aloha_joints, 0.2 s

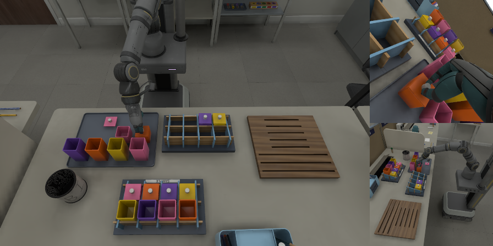R joints -23 37 -34 84 46 32 -39, 627 18 72, 1 -1 -100, 99 14 1, 3, tips 13 28 104, 14 49 105, 6 37 53. Torso joints 400. Base. Camera 1009 188 694, -55 -1 -83, 0 100 -1
[-0.406, 0.652, -0.591, 1.470, 0.806, 0.559, -0.688, 0.03, 0.013, 0.028, 0.104, 0.014, 0.049, 0.105, 0.006, 0.037, 0.053, 0.400, 0.000, 0.000, 0.000]

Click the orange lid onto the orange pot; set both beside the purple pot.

[-0.405, 0.653, -0.588, 1.474, 0.808, 0.554, -0.692, 0.00, 0.014, 0.041, 0.100, 0.015, 0.038, 0.101, 0.006, 0.037, 0.054, 0.400, 0.000, 0.000, 0.000]
